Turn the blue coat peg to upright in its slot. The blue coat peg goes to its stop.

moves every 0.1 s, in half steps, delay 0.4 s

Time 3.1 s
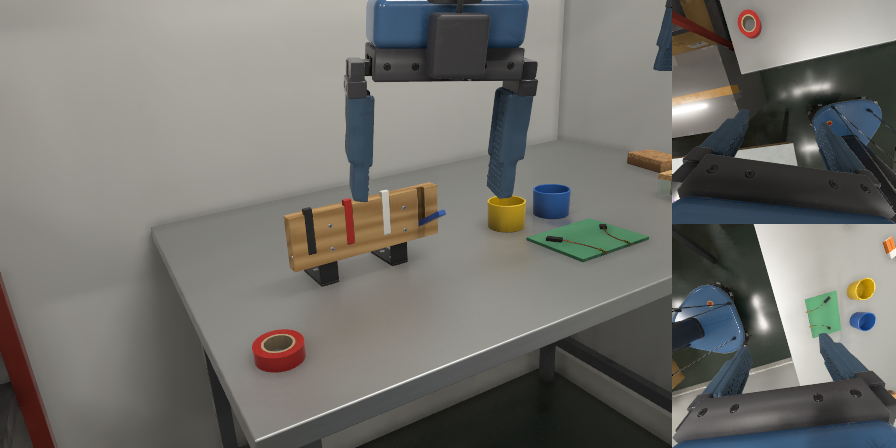C519 R607520414486599506464489593094e668490358 L515528345491599508599508508094e581497296

hold
R500504500 L500504500
R500514500e500514500 L500514500e500514500
R501528498e500530500 L500526500e500530500
R500538500e500540500 L500538500e500540500
R500548500e501542498 L500548500e503542499
R500548500e501542498 L500550500e503542499
R500546500e501542498 L500546500e501542498
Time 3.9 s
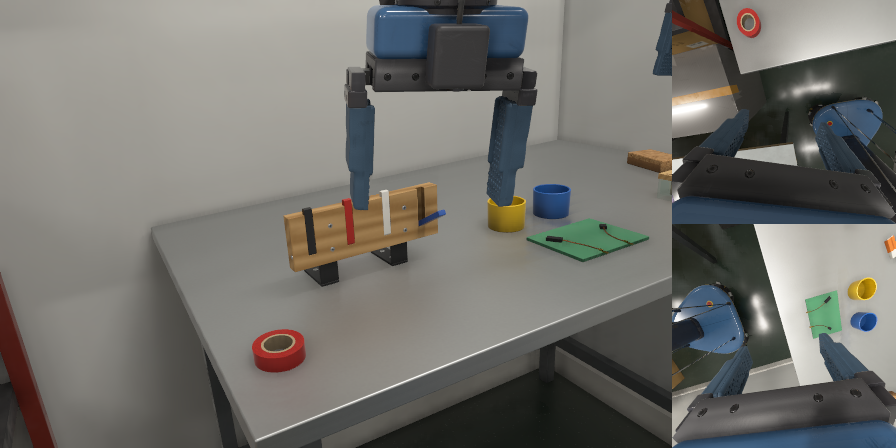C519 R607522414486599506464489593094e668491358 L515530345491599508599508508094e581498296

R500540500e500542500 L501540498e500542500
R500538500e500542500 L501538498e500542500
R500540500e500542500 L500542500e500542500
R500540500e500542500 L500540500e500542500
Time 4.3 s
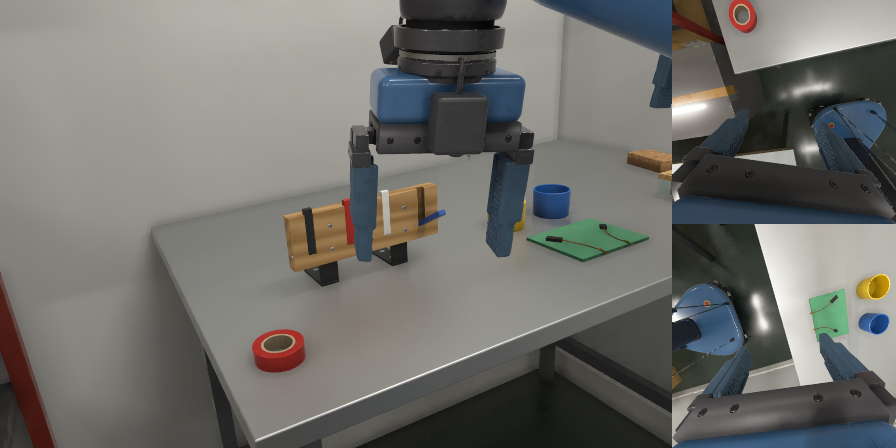C519 R607532414486599506464490593094e669500358 L515541345491599508599508508094e581507296

R500540500e500542500 L502538501e500542500
R500540500e500542500 L500540500e500542500
R501542498e500542500 L500542500e500542500
R501536498e500540500 L500536500e500542500
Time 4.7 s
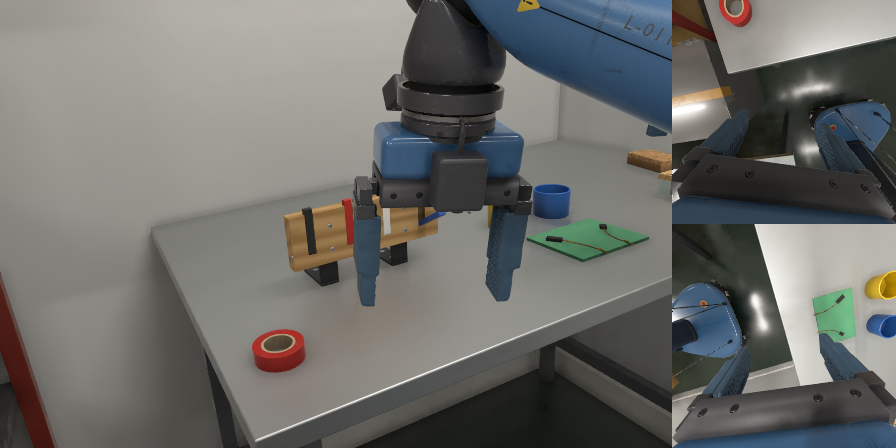C519 R607542414486599506464490593094e669510358 L515550345491599508599508508094e581516296

R500524500e498536503 L500526500e496538502
R500512500e498520503 L500512500e497522501
hold
hold
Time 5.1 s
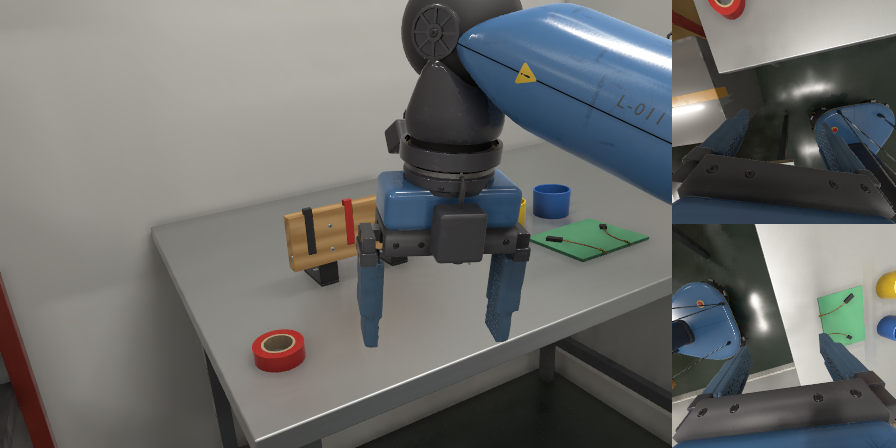C519 R607551414486599506464490593094e669519358 L515559345491599508599508508094e581526296

L501500498
hold
R500500500 L502500501500500500460
L505500512501506503460
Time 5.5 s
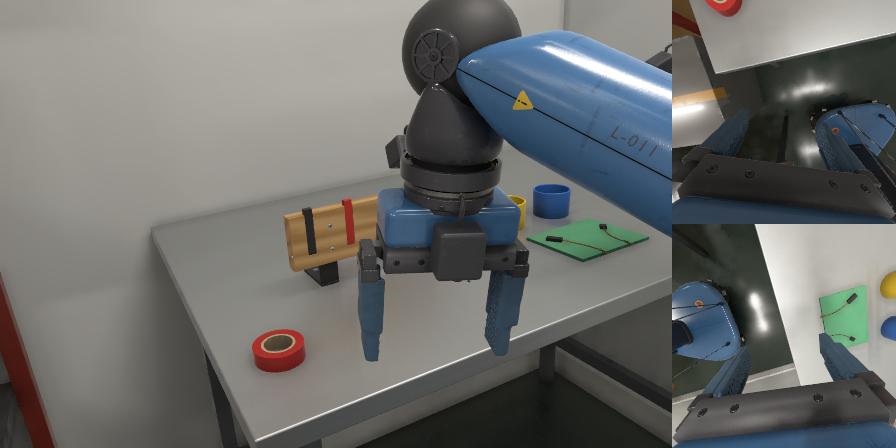C519 R607553414486599506464489593094e668524358 L515561345491599508599508508094e580531296

L509500528502512504460
L515500546503520506460
L521498559502528508460
L524498570503532511460
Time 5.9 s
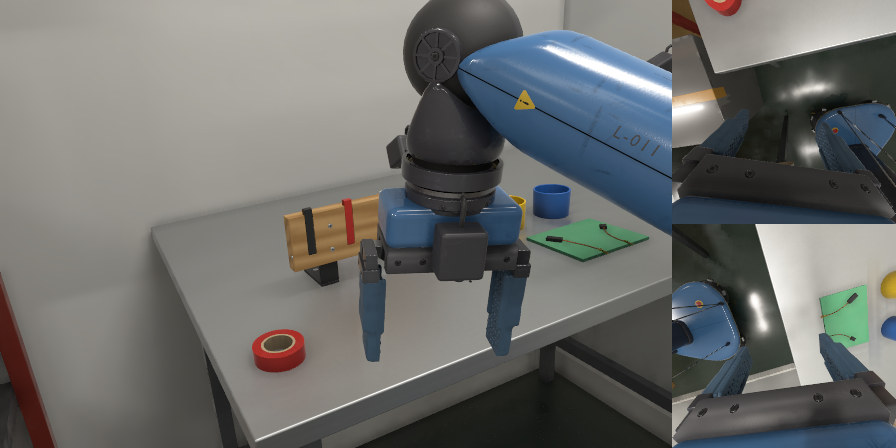C519 R607553414486599506464490593094e668524358 L515561345491599508599508507094e581530296

L526498578505534512460
L527500581505536512470
L525500580505536512500
L525498580505536512500
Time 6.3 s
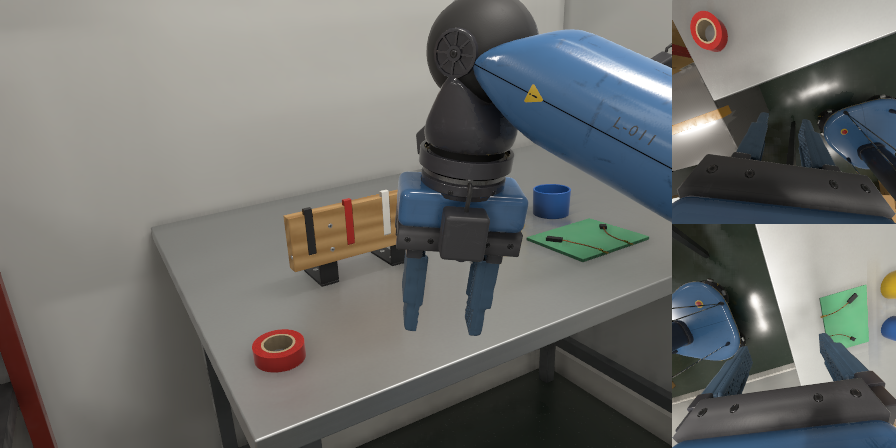C519 R607553414486599506464490593094e668524358 L519561356487599511599514490037e581530298

L527498581505536512500
L528500579505536512500
L525500580505536512500
L525502580506536510500
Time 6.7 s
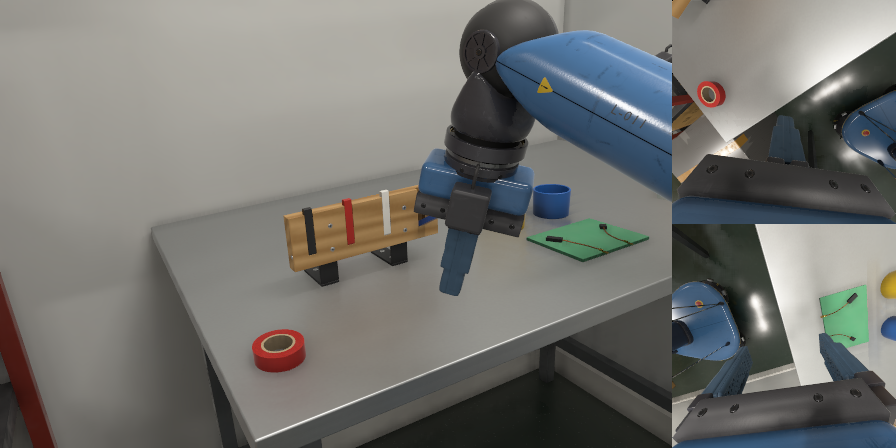C519 R607553414486599506464490593094e668524358 L524561374482597518591523465000e583529303

L525502580506536510500
L524504581505536512500
L523504583505536512500
L521508582505536512500
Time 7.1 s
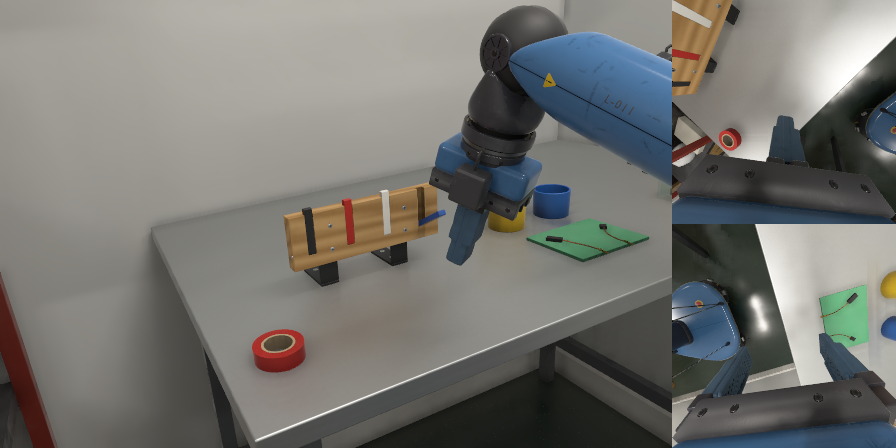C519 R607553414486599506464489593094e668524358 L530561392479594526575532442000e583527310

L518514580505536512500
L511518572503526506500
L505522559501512503500
L500522544
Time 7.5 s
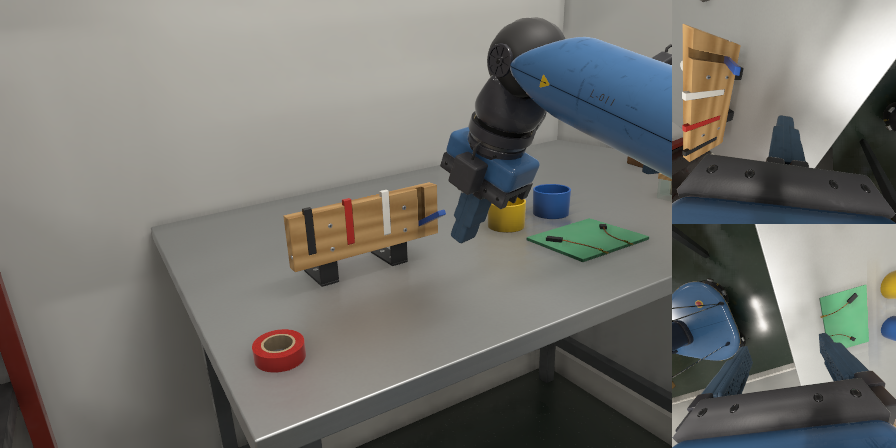C519 R607553414486599506464489593094e668524358 L535562410480592534554540425000e582524318

L495520527502500501500
L496512511
hold
L500498500
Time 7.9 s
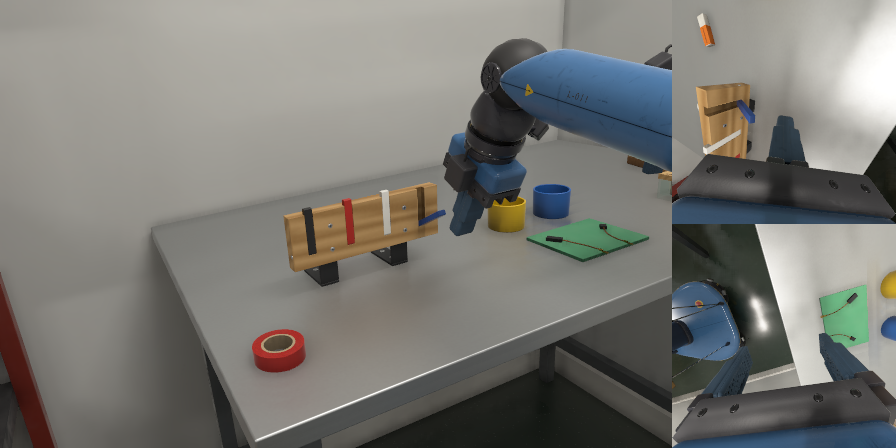C519 R607553414486599506464489593094e668524358 L537567425481590538539543418000e581518328

hold
hold
L494498506
L486492515
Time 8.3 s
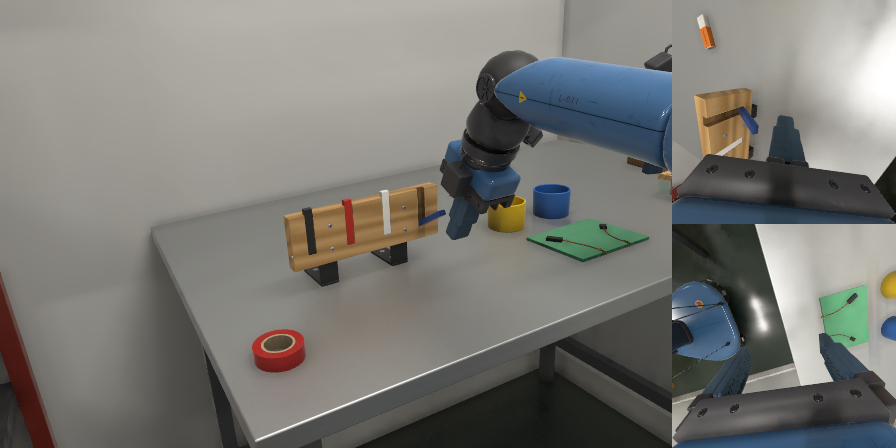C519 R607553414486599506464490593094e668524358 L537569428481590539539543419000e580515331

L481484524
L482476527
L485470526
L485466529
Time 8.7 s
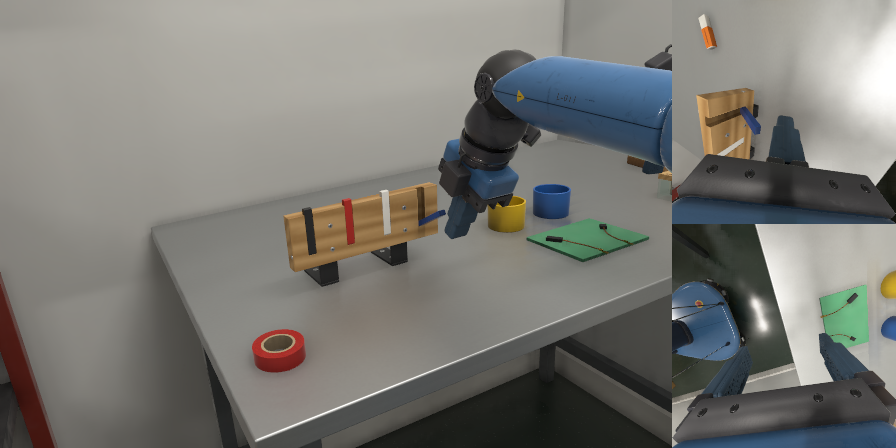C519 R607553414486599506464490593094e668524358 L536569428481590539539544419000e580515332

L483468532
L482472534
L484480530
L487486525
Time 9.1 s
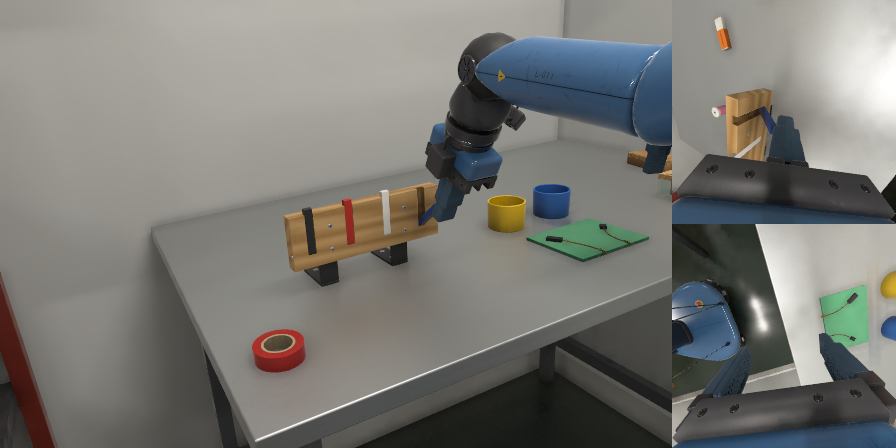C519 R607553414486599506464489593094e668524358 L532563434481590539539543419000e577509338

L492490518
L494492515
L497496510
hold
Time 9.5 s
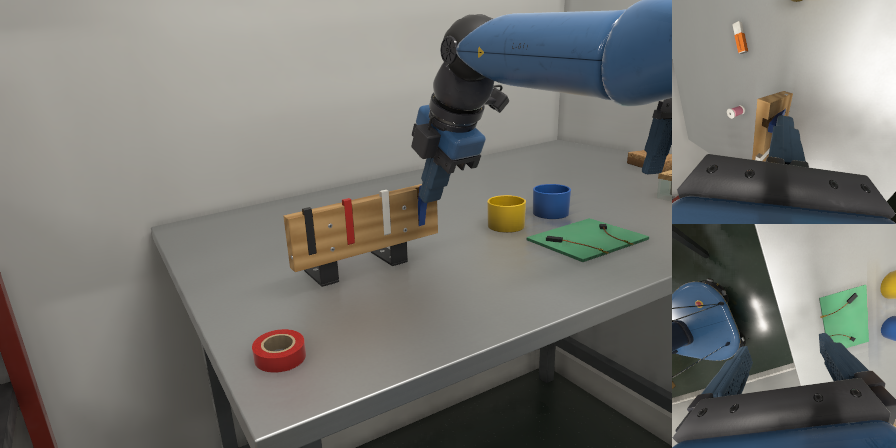C519 R607553414486599506464490593094e668524358 L529558441481590539539543419000e573500345

hold
L497496505
hold
L504496493
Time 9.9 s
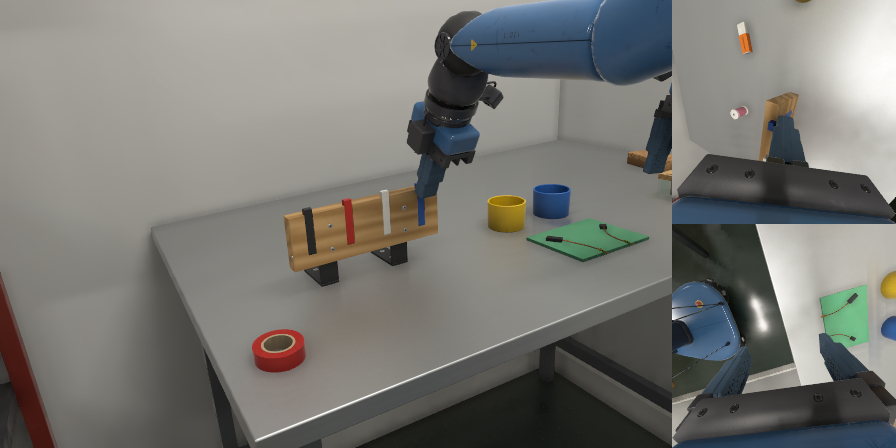C519 R607553413486599506464489593094e668524358 L528558443481590538539543419000e572495348

L514494473503500499540
L526488448500500500540
L531472432500500500540
L536452428500500500540
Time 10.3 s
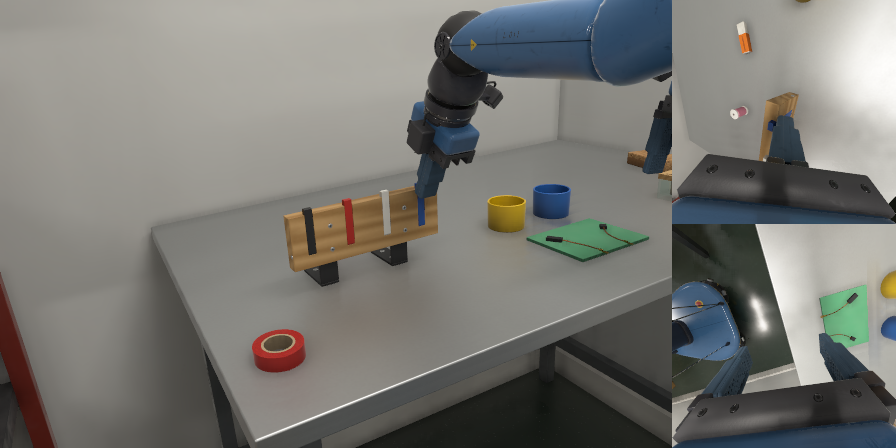C519 R607553414486599506464489593094e668524358 L528557443481590538539543419000e572495348

R501498498 L535436430500500500540
L528438445500500500540
L517452464498500499540
L509472480498500499535
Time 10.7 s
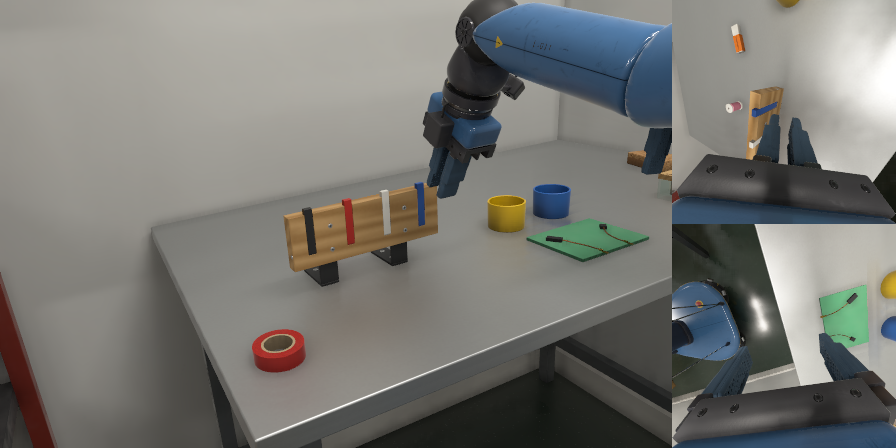C519 R607553414486599506464490593094e668524358 L533553432481590539540544419023e576509338

hold
hold
hold
hold
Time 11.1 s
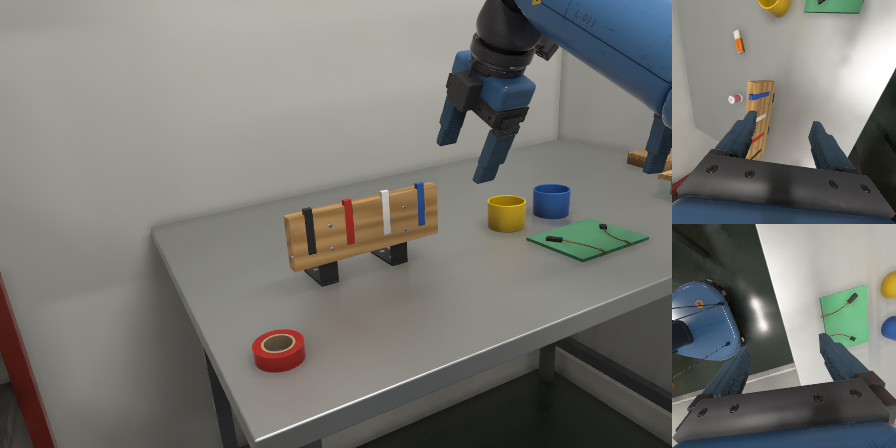C519 R607553414486599506464490593094e668524358 L538540422481590540539544419081e580516330

hold
hold
hold
hold
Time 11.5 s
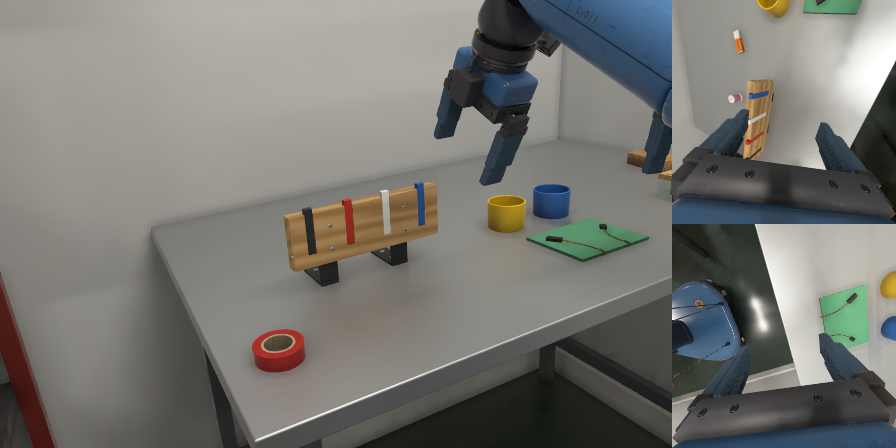C519 R607553414486599506464490593094e668524358 L538540421481590540540544419094e580516330

hold
hold
hold
hold
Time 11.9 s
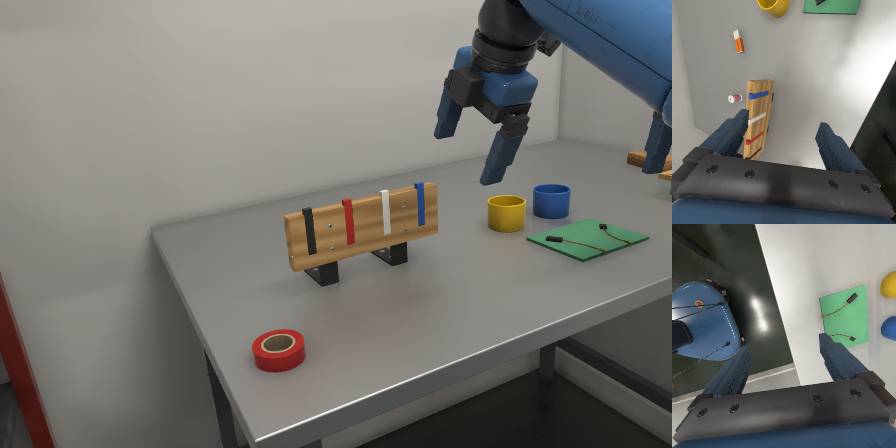C519 R607553414486599506464490593094e668524358 L538540421481590540540544419094e580516330

hold
hold
hold
hold
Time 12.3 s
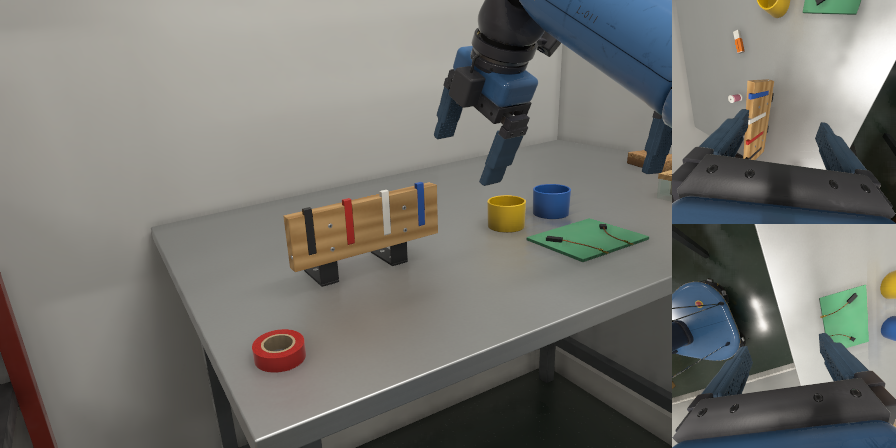C519 R607553414486599506464490593094e668524358 L538540421481590540540544419094e580516330

done
